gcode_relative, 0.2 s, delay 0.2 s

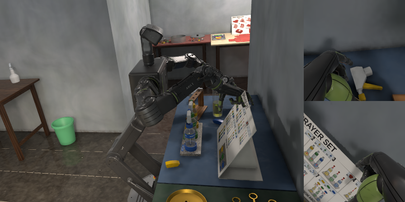R 449 -289 1107, 10 3 -99, 97 21 11, 64, tips 15 -7 124, 15 100 125, 6 43 74, -10 40 66, -22 39 59. L 594 315 822, 10 -55 -83, -98 -18 0, 67, tips 15 9 124, 15 -103 124, 6 -44 74, -10 -41 66, -22 -39 59. Base. Camera 341 -1356 1642, -22 89 -41, 98 18 -11

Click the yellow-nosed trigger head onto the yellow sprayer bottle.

T1 G91 G1 X0.0 Y0.0 Z0.0 A0.0 B0.0 C0.0 S64.4
T2 G91 G1 X-0.7 Y0.2 Z-0.4 A0.0 B0.0 C0.0 S67.0
